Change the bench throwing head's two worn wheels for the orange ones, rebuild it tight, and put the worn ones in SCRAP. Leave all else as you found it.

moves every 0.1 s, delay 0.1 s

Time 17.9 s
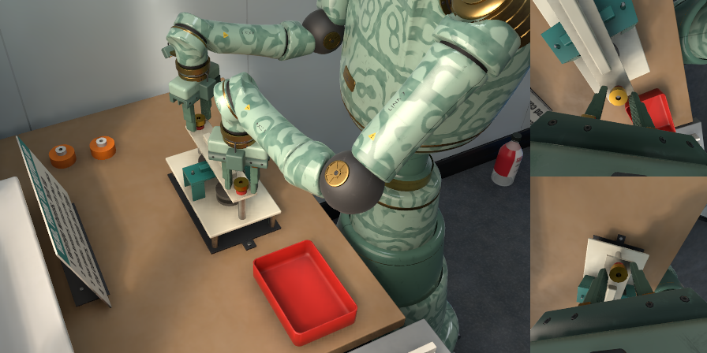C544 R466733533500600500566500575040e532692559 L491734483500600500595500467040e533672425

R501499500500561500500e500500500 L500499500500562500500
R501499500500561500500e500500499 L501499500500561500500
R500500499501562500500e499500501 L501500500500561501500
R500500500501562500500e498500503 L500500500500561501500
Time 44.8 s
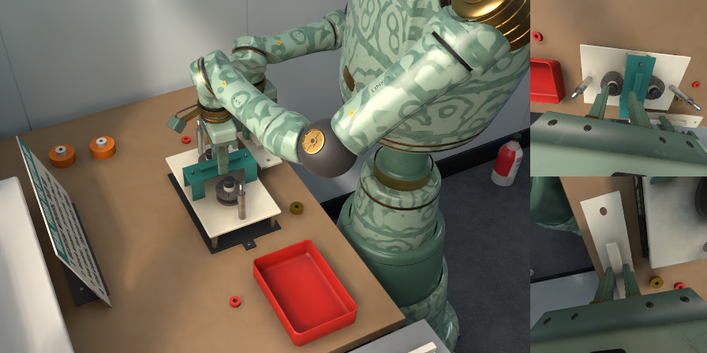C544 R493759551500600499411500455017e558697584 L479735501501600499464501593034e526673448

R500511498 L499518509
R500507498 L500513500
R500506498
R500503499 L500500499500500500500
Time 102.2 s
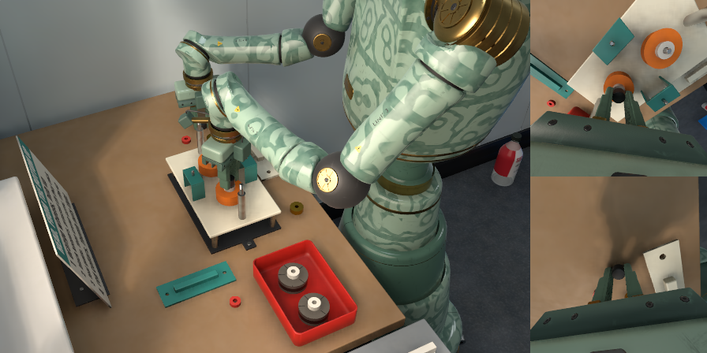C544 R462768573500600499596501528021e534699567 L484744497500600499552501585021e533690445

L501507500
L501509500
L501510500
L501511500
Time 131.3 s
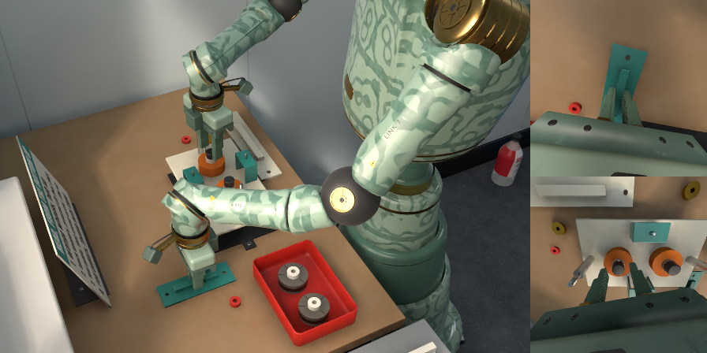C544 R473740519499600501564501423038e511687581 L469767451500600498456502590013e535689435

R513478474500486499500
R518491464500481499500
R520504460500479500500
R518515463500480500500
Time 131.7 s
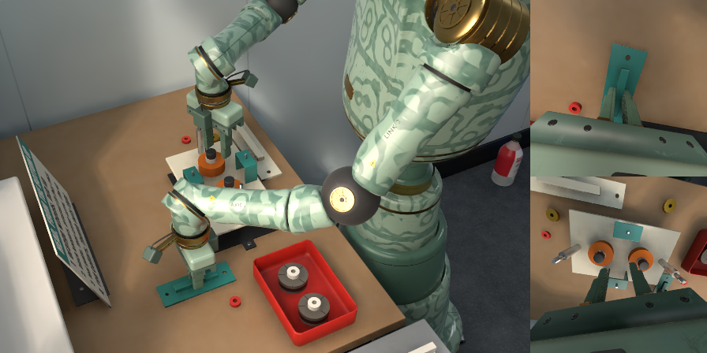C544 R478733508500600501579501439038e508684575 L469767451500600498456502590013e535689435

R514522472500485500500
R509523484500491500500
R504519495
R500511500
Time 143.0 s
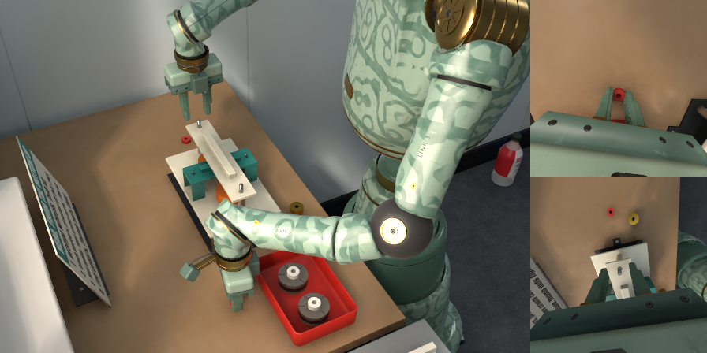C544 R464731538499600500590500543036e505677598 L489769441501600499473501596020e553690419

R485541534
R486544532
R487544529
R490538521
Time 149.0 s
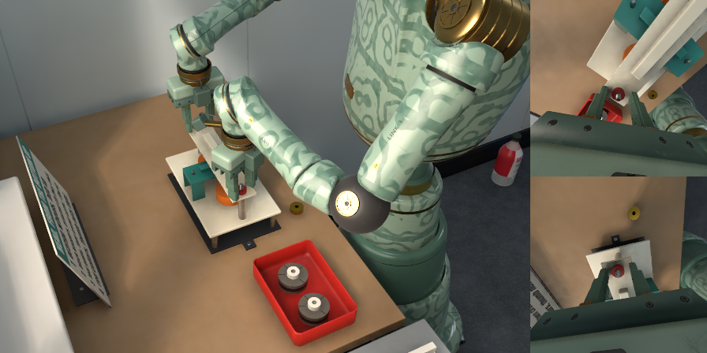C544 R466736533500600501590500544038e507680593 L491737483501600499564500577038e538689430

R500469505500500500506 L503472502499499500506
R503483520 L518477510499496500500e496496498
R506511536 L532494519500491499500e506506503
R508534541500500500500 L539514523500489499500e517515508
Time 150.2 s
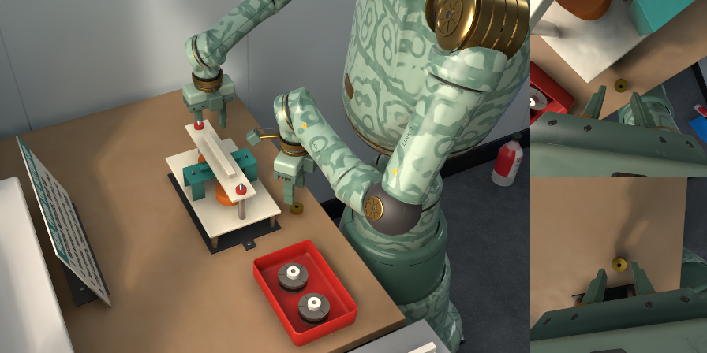C544 R470759559500600500590500544044e519685608 L518756500501600499541501591044e554699438

L501505501
L500500500
hold
R500501500 L500501500
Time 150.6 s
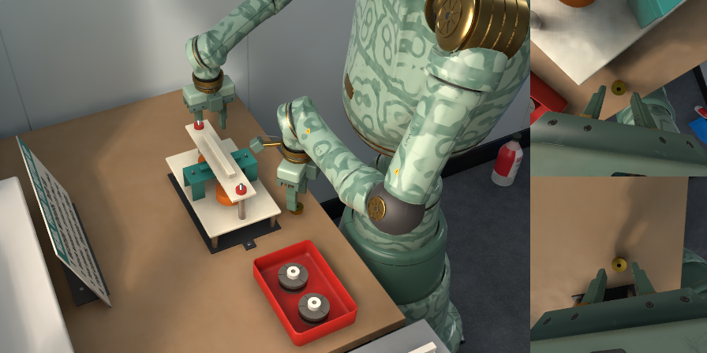C544 R470759559500600501590500544044e519685608 L519760500501600499541500591044e555699439

R501510500 L500509500500503501500
R502519499 L500517500500506501500
R502521499 L500519500500505500500
R500517499 L500517500500502500500
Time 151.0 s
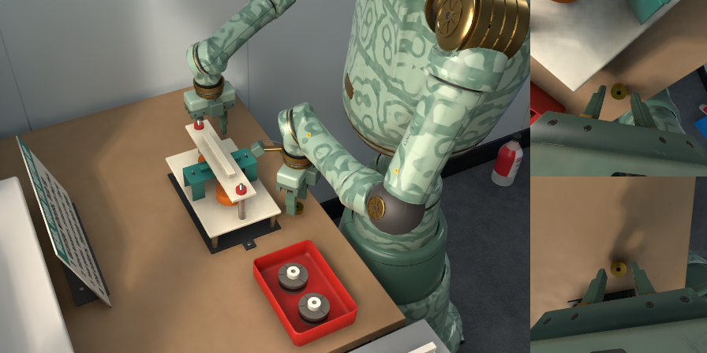C544 R470765559500600501590500544044e520686607 L519765500501600499545501589044e555699439

R500509500 L500510500
hold
hold
R500500500500500501460 L501499500500500500460
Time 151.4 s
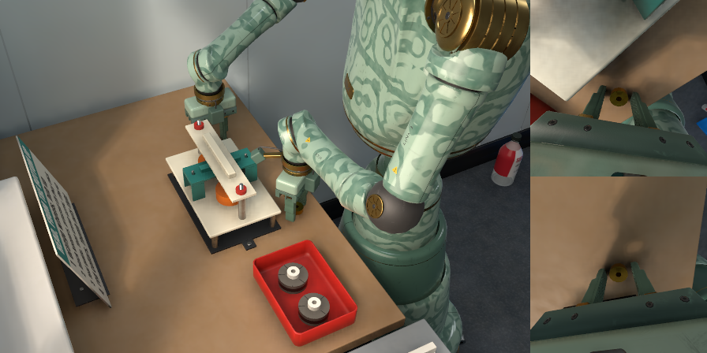C544 R470768559500600501590500544044e520688605 L519769500501600499546501589044e555700440

R500500500500500500460 L501500500500500500460
R500500500500500500460 L500500500500500500464
R500500500500500500490
R501500500500500500490
R501500500500500500490
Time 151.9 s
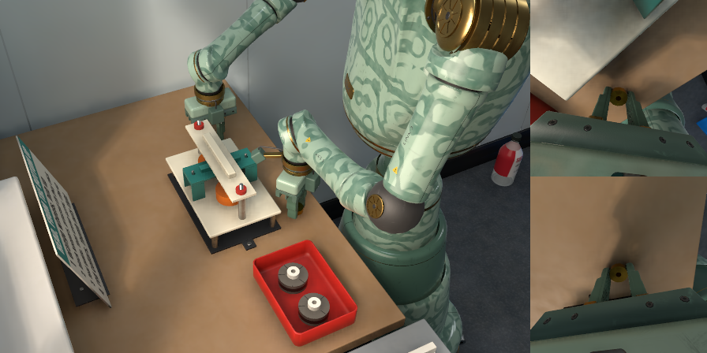C544 R470768559499600501590500544029e520688605 L519769500501600499546501589027e555700440

hold
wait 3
R500485500 L498486499500497500500
R500469499500498500500 L495471496500492500500
R498457495500485500500 L488460491500480500500
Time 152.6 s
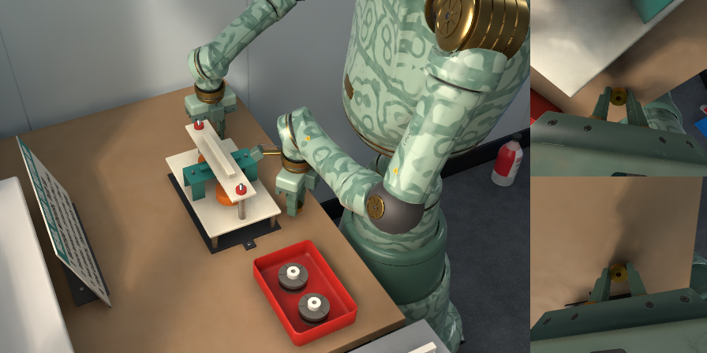C544 R470764559499600501590501544029e520687606 L518765500500600499543501590027e555700440

R498454490500469500500 L481456487500468500500
R497459486500456500500 L475455484500461499500e495498500
R496465483500447500500 L473455483500458499500
R496469483500444500500 L472456482499457499500
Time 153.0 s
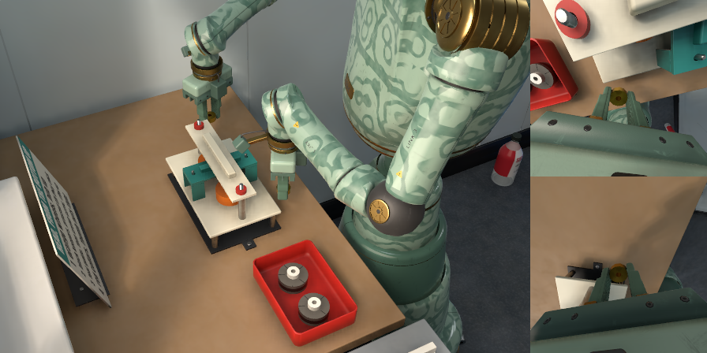C544 R470747554498600500559501581029e516682610 L510747495501600500498500600027e554699438

R497469482500443500500 L472457482499456499500e479492499
R498471483500443500500 L470459482500453500500e462477480
R497473482500443500500e487492491 L468462480500452500500e452464466
R497475482500443500500e488493489 L472475481500456499500e462466471
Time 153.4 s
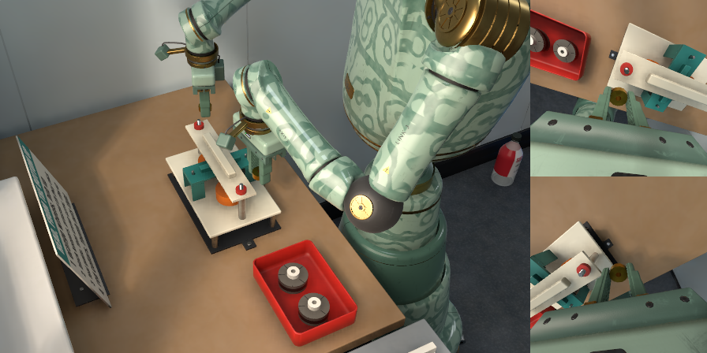C544 R468735547499600499480500598029e509676608 L498729487500600500437500578027e545694436

R497476482500443500500 L477488485500463499500
R497477483500443500500 L487498492500477500500
R498480484500445500500 L496503497
R498489486500451500500 L500504499
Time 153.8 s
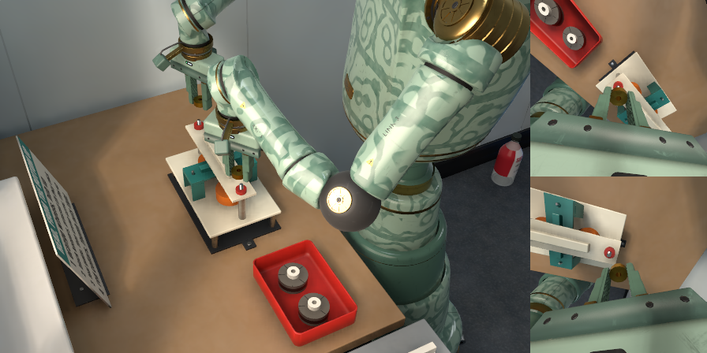C544 R467725539500600499414500551029e504673604 L490725482501600500410501544027e534685428

R499499488500461500500
R499505493499477500500
R500506498
R500504500
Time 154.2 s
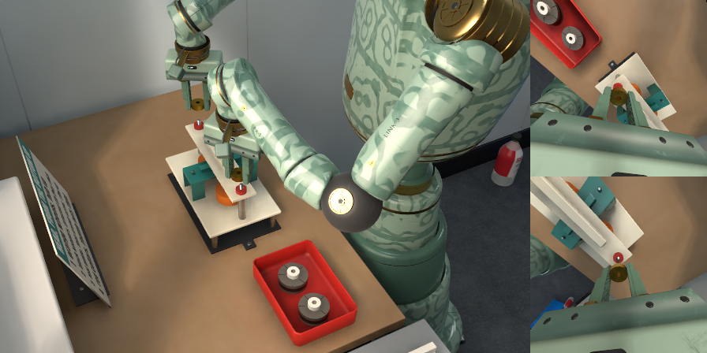C544 R466725535500600499400500506029e501672599 L489726482501600500410501544027e535685428

hold
hold
hold
R501508497501500500500 L502507503
R500515495502500500500 L503514506
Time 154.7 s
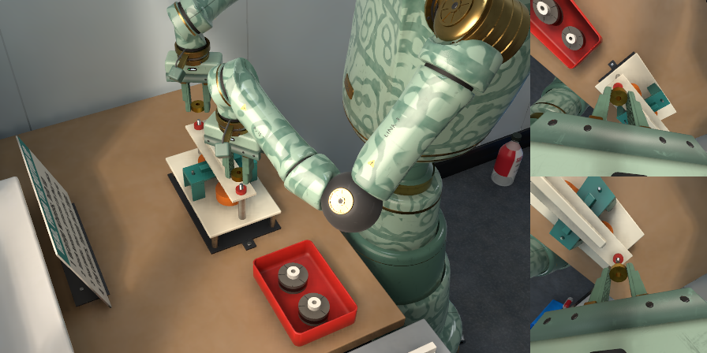C544 R466726535500600498400500506029e502673599 L489726482501600500410501544027e535685428

R500514495 L502514505500500501500
R500507498 L501508502
R500505500 L501505501
R500505500 L501505501
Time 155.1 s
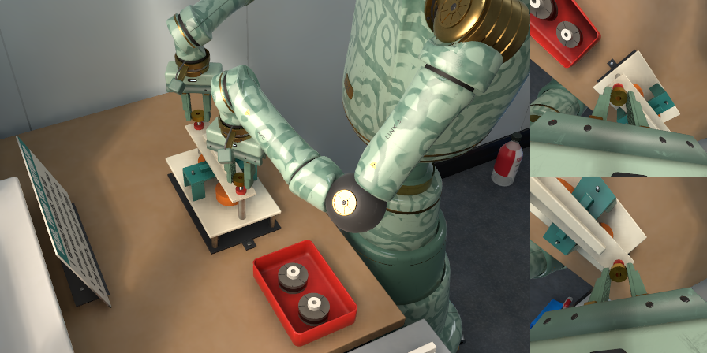C544 R466731534500600500400500506029e503675596 L490731483501600500410501544027e537688430

hold
R501501500 L500501500
hold
hold
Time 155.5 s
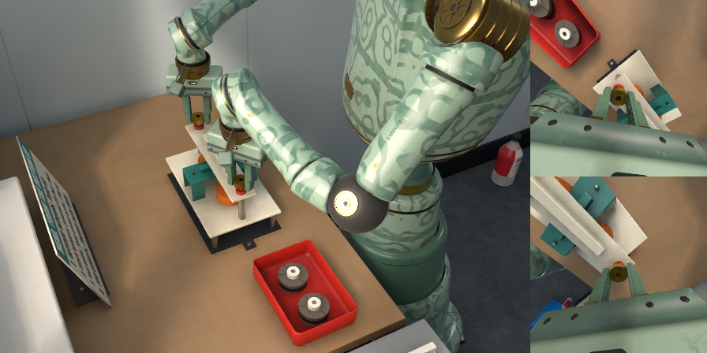C544 R466732534500600500400500506029e503676596 L490732484501600500410501544027e538688430

R500502500 L500502500
R500504500500504500500 L500504500500504500500
R500503500500525500500e503505497 L500503500500524500500e502502501
R500502500501547500500 L500501500500546501500
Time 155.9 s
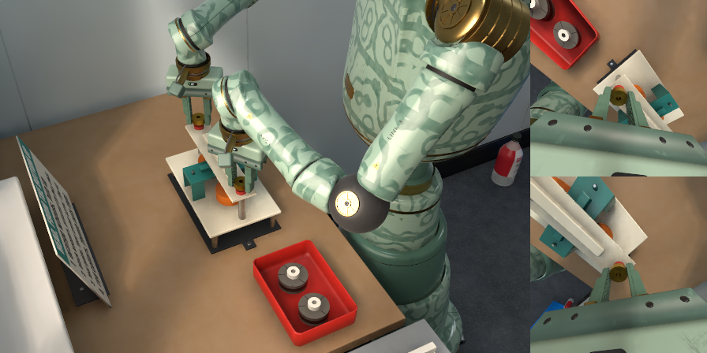C544 R466733534500600500401500512029e503676596 L490733483501600500413501549027e538689431

R500502500501558500500 L500501500500558501500
R500502500500561500500 L500500500500560501500
R500502500500562500500 L500500500500561501500e499498498
R500502500500562500500 L500501500500561501500
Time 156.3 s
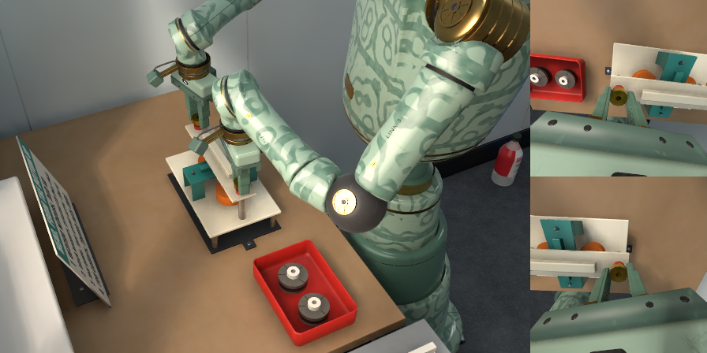C544 R466733534500600500442500581029e504677595 L490733483501600500477501597027e537687430

R500502500500562499500 L500501500500561501500
R500502500500562499500e503505498 L500501500500560501500
R500502500500562499500 L500501500500560501500
R500502500500561500500 L500501500500561501500e500499498
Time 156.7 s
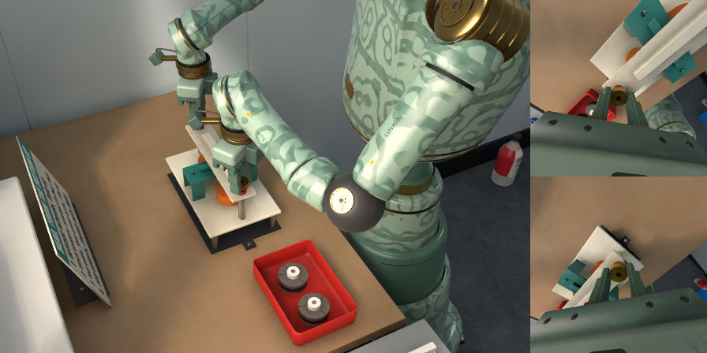C544 R466733534501600500527500596029e505678595 L490733484500600500561500580027e536686429

R500502500500561500500 L499501499500561501500
R500502500500562499500 L499501499500561501500
R500502500500562499500 L499501499500560502500e500498497
R500502500500561499500 L499501499500560502500
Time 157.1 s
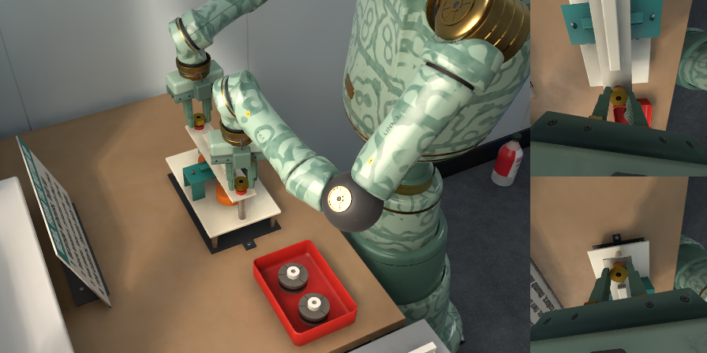C544 R466733534500600499591500540029e505679595 L490733484500600500600500504027e535685427

R500502500501562499500e504506497 L499501499500561502500
R500502500500562499500 L499501500500561502500
R500502500500562499500 L499501500500560502500e500499498
R500502500500562499500 L499501500500560502500
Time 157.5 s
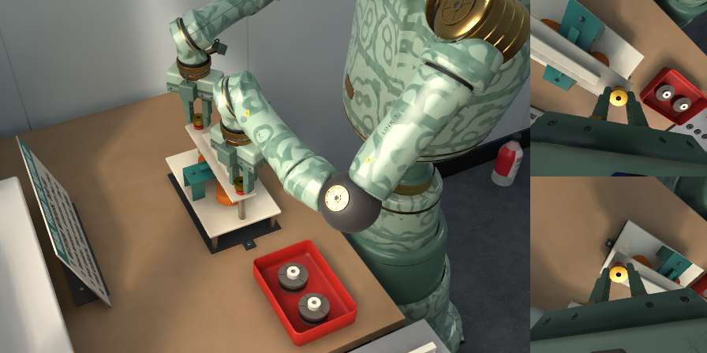C544 R466733534499600499589500455029e507680594 L491733484500600500567500425027e534684426

R500502500500562499500 L499501500501561501500
R500502500500561499500 L499500500501561501500e500499498
R500502500500562499500 L499500500501561501500
R500502500500562499500 L499500500501560501500
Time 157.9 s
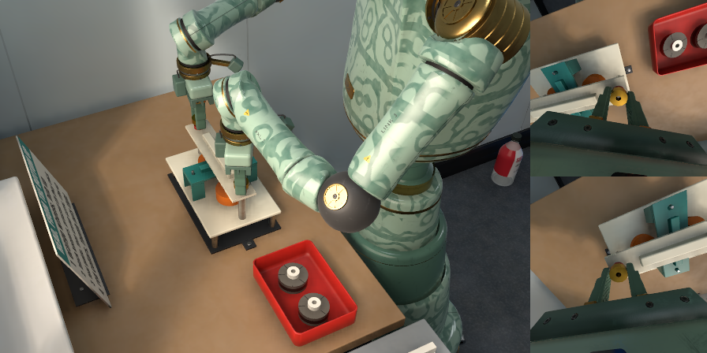C544 R466733534499600500522500402028e507681593 L491733483501600500485500401027e533683425

R500502500500562500500e506506496 L499500500501561501500
R500502500500562500500 L499501500501561501500
R500502500500562500500 L499501501501561501500e500500500
R500502500500558500500 L499501501500557501500
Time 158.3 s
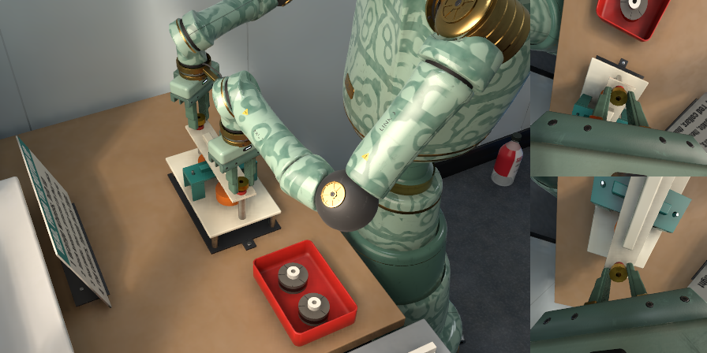C544 R466733534499600501438500422028e509683592 L491734483501600500414501449027e532681425

R500502500500538500500 L499500501500536501500
L499500501501514501500
hold
hold
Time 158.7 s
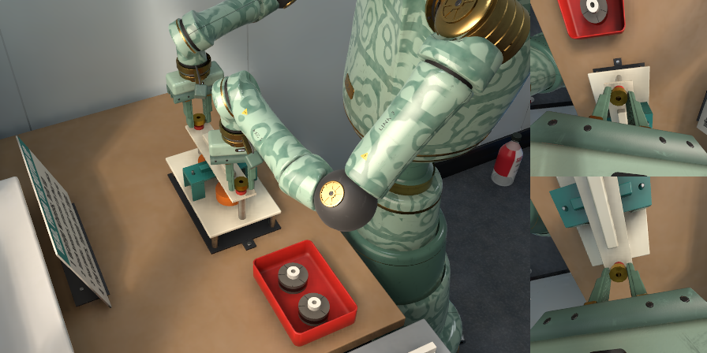C544 R466733534499600501410500456028e509684591 L490734483501600500400501490027e532681425

R500502500500501500512 L499501501500499500513
hold
hold
L501499500
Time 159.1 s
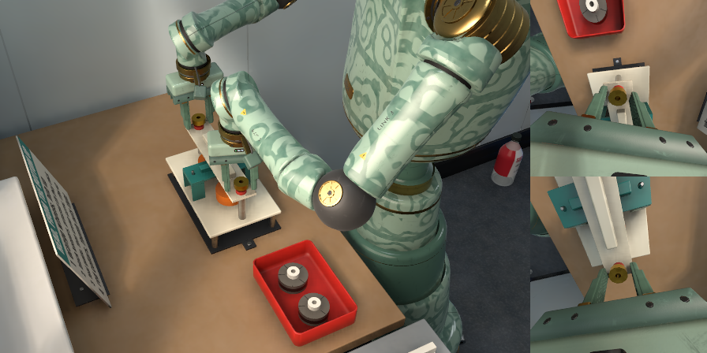C544 R466734534500600501410500456040e510684591 L490734484501600500401501490040e531681425

R501499500500496500500 L501499500501496501500
R501498500499475500500 L501499499500475501500
R500497500499452500500 L501499499500452500500e503503501
R500498501500441500500 L501500500500441499500
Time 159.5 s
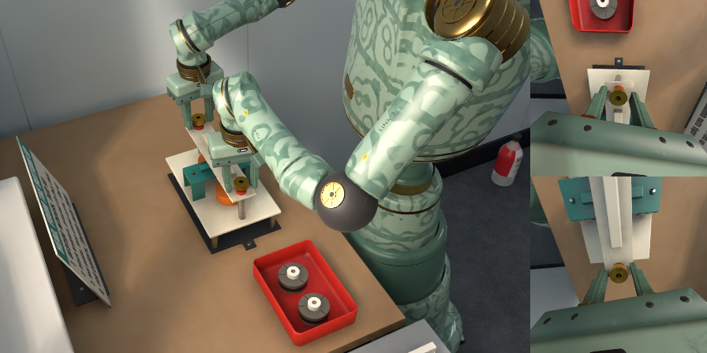C544 R466733534500600500423500436040e509684592 L490734483500600500406500466040e532681424

R501499500500439500500 L501500500500439499500
R501500500500438500500 L500500500500438500500
R500500500499438500500 L500500500500438500500e504504502
R500499500499438500500 L501500500500439500500
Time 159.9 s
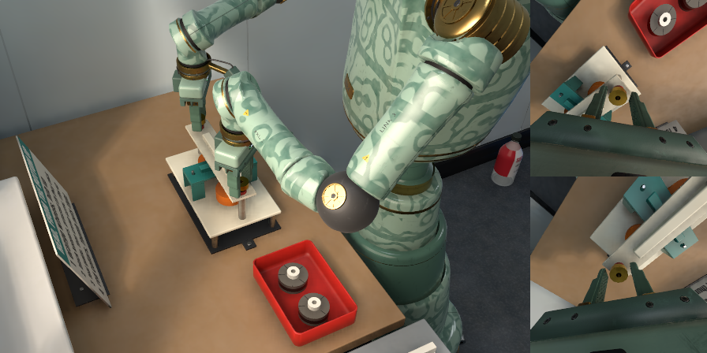C544 R466733534500600500502500400040e508682593 L490734483500600500468500405040e533682425

R500499500500439500500e499499501 L500499500500439500500
R501500500500438501500 L500500500500438500500
R501500500500438500500 L500500500501438499500
R500499500500438500500 L501500500501438499500e503504503
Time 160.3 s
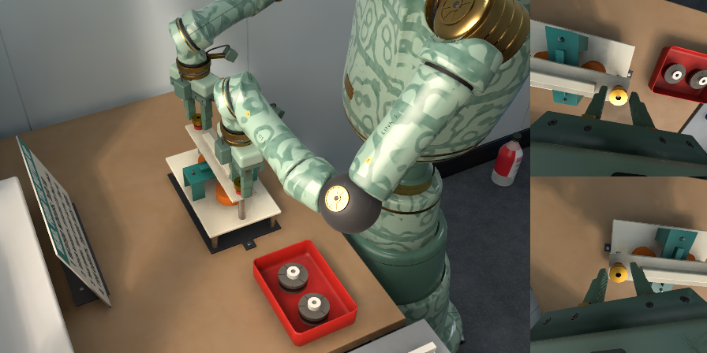C544 R466733534500600499579500439040e507681594 L490734483499600500553500415040e534683426

R500500500500438500500 L501500500500438499500
R501500500499438501500 L501500500500438500500
R501499500499438501500 L500499500500438500500e503503503
R500499500500438500500 L500499500500438499500
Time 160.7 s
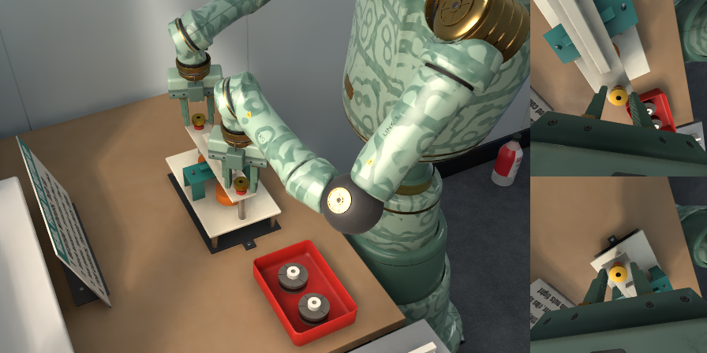C544 R466733534500600499597500524040e506679594 L490734483499600500599501489040e535685426

R500500500500439500500e499499499 L500500500500439499500
R500500500500438500500 L500500500500438499500
R501500500500438501500 L501500500500438500500e504504503
R500499501500438501500 L501499500500438500500
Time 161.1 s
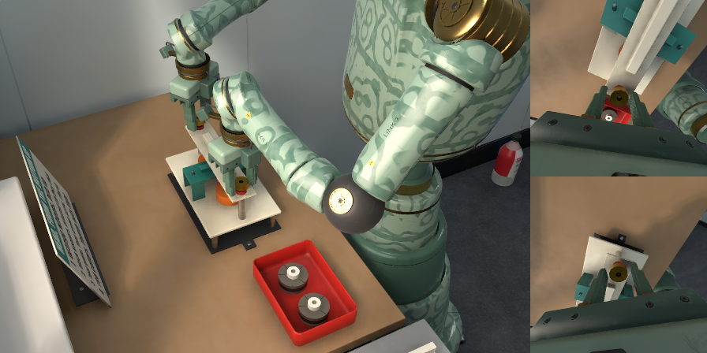C544 R466733534501600500542499591040e505679594 L490734483500600500571500571040e536686428

R500499501500438500500 L501499500501438500500
R500499500499439500500 L500500500501439499500e503504503
R500500500499439500500 L500500500500438499500
R501500500500438500500e501501500 L500500500500438499500
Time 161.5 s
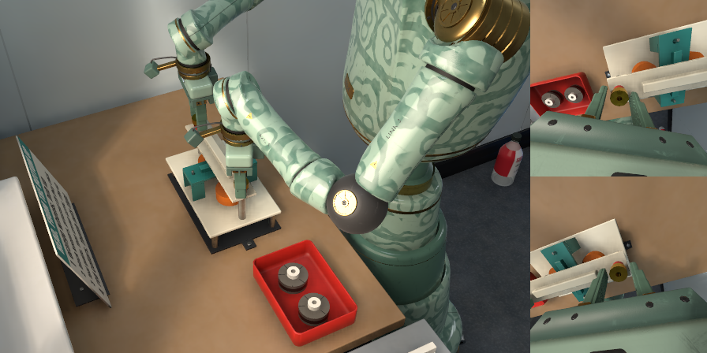C544 R466733534500600500455500589040e504677595 L490734483500600500489500599040e537687429

R500500500500442500460 L501499500500442500460
R501500500500463500500 L501500500500463500500
R500500500500486500500 L500500501500486500500
hold
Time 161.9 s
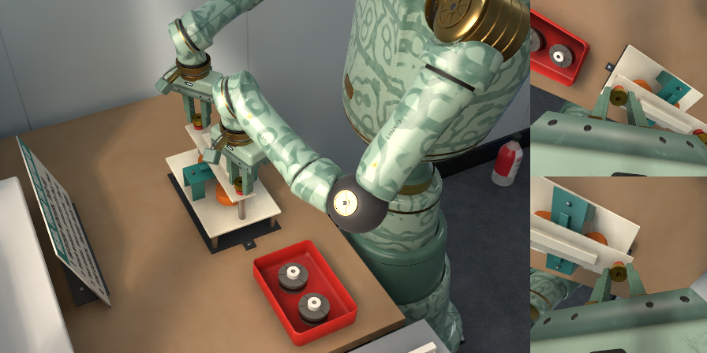C544 R466733534500600501410500543027e504677595 L490734483501600500430501571028e538688430

R501500500500504500500 L501500500500505500500
R501500500500525500500 L501500500500525500500e502501500
R501500500500548500500 L501500500500548501500
R501500500500559500500 L501500500500559501500
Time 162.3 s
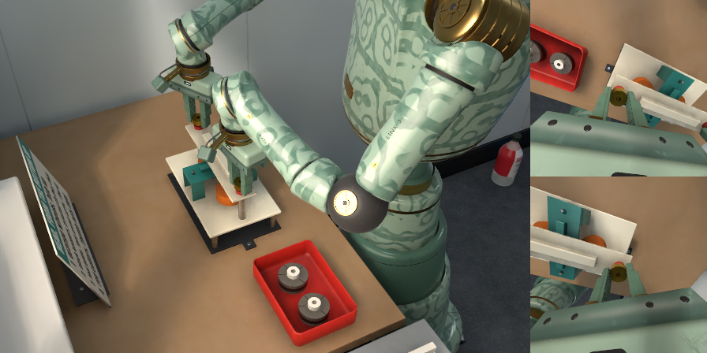C544 R466733534500600501422500563027e504677595 L490734483500600500448501586027e538688430

R501500500500561500500 L501500500500561501500e498498496
R501500500501562500500 L501500499500562501500
R501500500501562500500 L501500499500563501500
R501500500500562500500e503503498 L501500499500563501500e499497497
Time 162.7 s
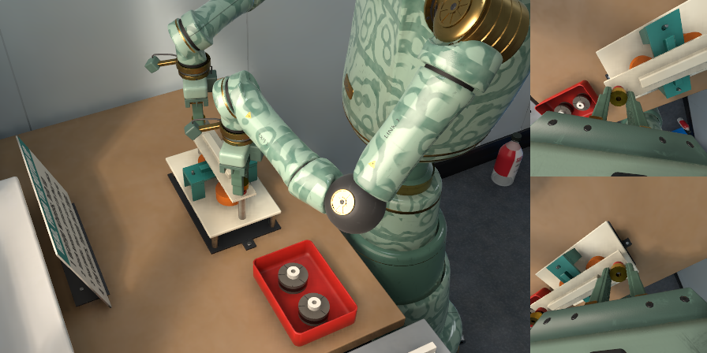C544 R466733534500600500500500600027e505678595 L490734484500600500534500594027e536687429

R501500500500562499500 L501500499500562501500
R501500500500561499500 L501500499499562501500
R501500500500561499500 L501500498499562501500e498498497
R501500500500562499500 L500500498499562501500
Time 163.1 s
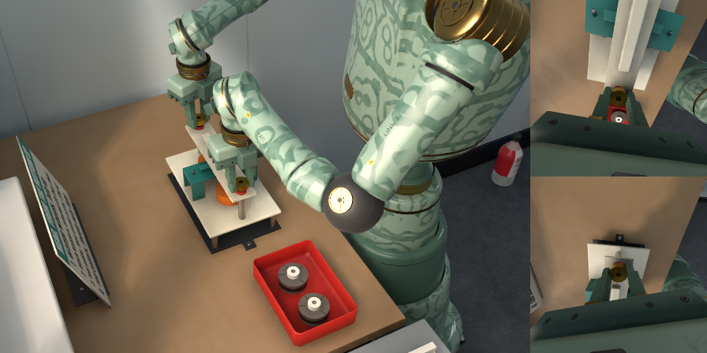C544 R466733534500600500578500563027e506679595 L490734484500600500595500532027e535685427

R501500501500562499500e503504498 L500500498499562501500
R501500500500562499500 L500500498500562502500
R501500500500562499500 L500500498500562502500e500498497
R501500500500562499500 L500500498500563502500
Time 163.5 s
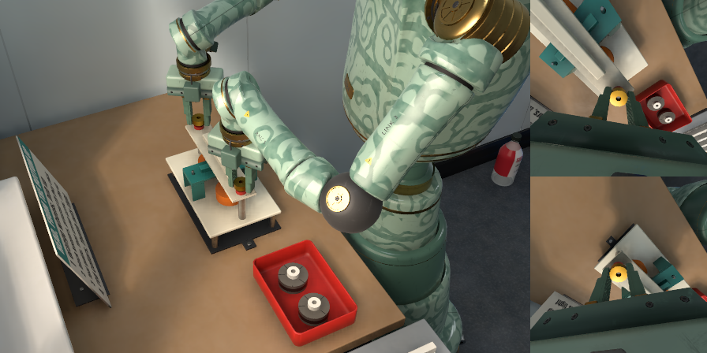C544 R466733534499600499598500478027e507680594 L491734484501600501584500446027e534684426

R501500500500561499500 L499500499500562502500
R501500500500562499500 L499500499500562502500e499498498
R501500500500562499500 L499500499500562502500
R501500500499561499500e504505497 L499500499500562502500
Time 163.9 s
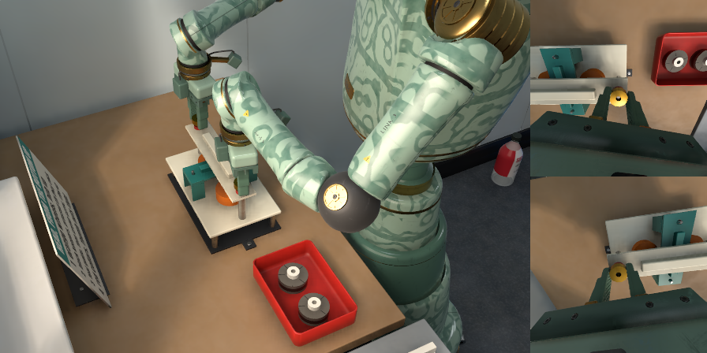C544 R466733534499600500543501410027e507681594 L491734484501600500509500400027e533683426

R501500500499557499500 L499500499500557502500
R501500500499537499500 L499500500501536501500
R501500500499514499500 L499500500501514501500
hold
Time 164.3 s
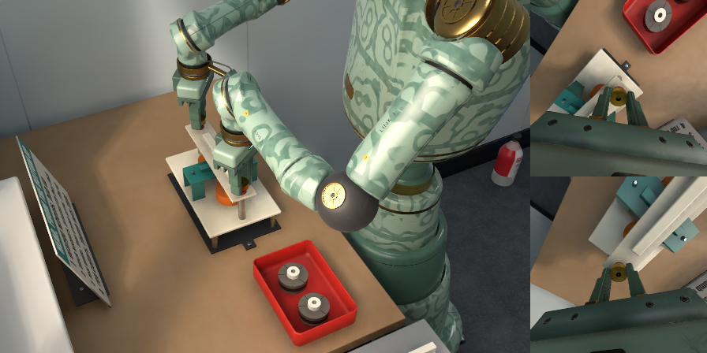C544 R466733534499600500479500402027e508682593 L491734483501600500447500415027e532682425

R501500500499500499500
R501500500499500499513 L499500500500500501513
hold
hold
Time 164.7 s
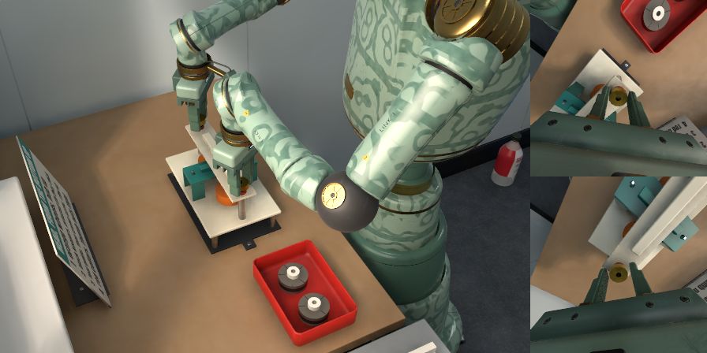C544 R466733534499600500478500402040e508682593 L490734483500600500446500416040e532682425

hold
R500499500500496500500 L501499500501496500500
R500499500500475500500 L501499500501475500500e503503501
R500499500500452500500 L501499500500452500500
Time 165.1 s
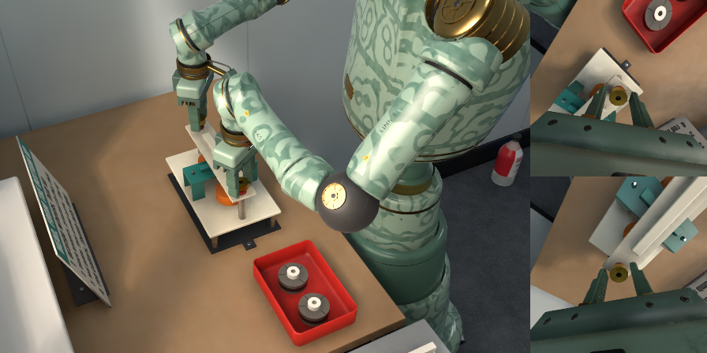C544 R466733534500600500484500401040e508682593 L490734483500600501451501413040e533682425

R500500500500440500500 L500499500500441500500
R500500500500438500500 L500499500500439500500e503503503
R500499500499439500500 L500500500500438499500
R501499500499439500500 L501500500500438499500
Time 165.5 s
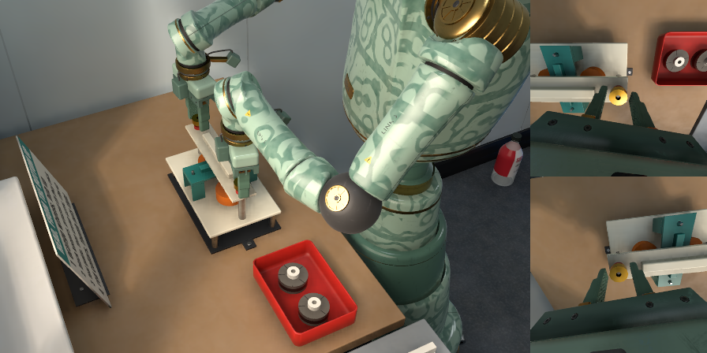C544 R466733534500600500564500423040e507681593 L490734483499600500533500406040e534683425

R501500500500438501500 L500500500500438500500e502504502
R500500500500438501500 L500500500500438500500
R500499500500438500500e499500500 L501500500500439499500
R500499500500438500500 L501499500500439499500
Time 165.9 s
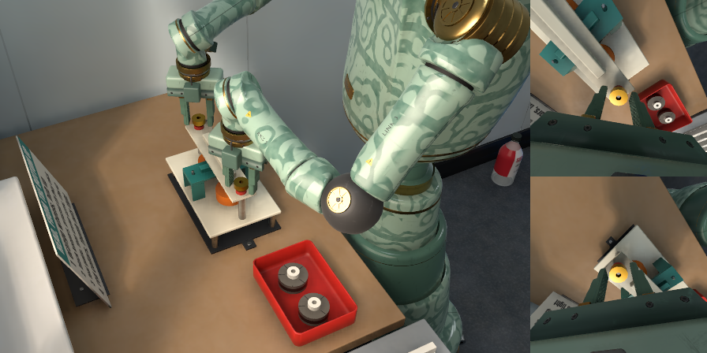C544 R466733534500600500600500501040e506680594 L490734483499600500594500467040e535684426

R501500500499438500500 L500499500500438500500e504504504
R501500500499439500500 L500499500500438500500
R501500500500439501500 L501500500501438500500
R500500500500438501500 L501500500501438500500
